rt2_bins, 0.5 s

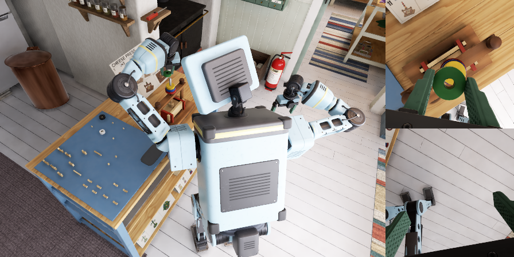R 326 -380 938, 1 -1 -100, 1 -100 1, 110. L 526 238 1133, 30 2 -95, 6 -100 0, 40. Base. Camera -501 345 1892, 63 -16 -76, -20 -98 4

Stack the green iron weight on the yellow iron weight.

0 128 128 128 128 128 128 0 131 118 116 128 128 128 183 128 128 128
